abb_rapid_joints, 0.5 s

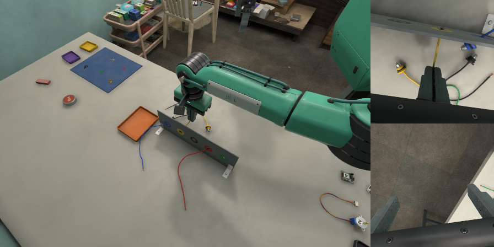R joints 106 31 -87 101 -74 99 -108, 547 -97 225, 0 0 -100, 0 100 0, 110. L joints 97 32 -103 72 98 -82 -85, 723 234 59, 1 -1 -100, 83 -55 1, 2. Torso joints 513. Camera 728 624 589, 3 -56 -82, -100 -3 -1
T_ROB_R: MoveAbsJ [106.4,30.7,-86.6,100.7,-73.9,98.8,-108.4], vmax, fine, tool0;
T_ROB_R: g_MoveTo 110.0;
T_ROB_L: MoveAbsJ [97.1,32.4,-103.0,72.0,98.4,-82.5,-85.3], vmax, fine, tool0;
T_ROB_L: g_MoveTo 1.6;
Set_torso [512.7];

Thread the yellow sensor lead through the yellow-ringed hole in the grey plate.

T_ROB_L: MoveAbsJ [97.1,32.4,-102.9,71.5,98.3,-82.5,-85.7], vmax, fine, tool0;
T_ROB_L: g_MoveTo 0.0;
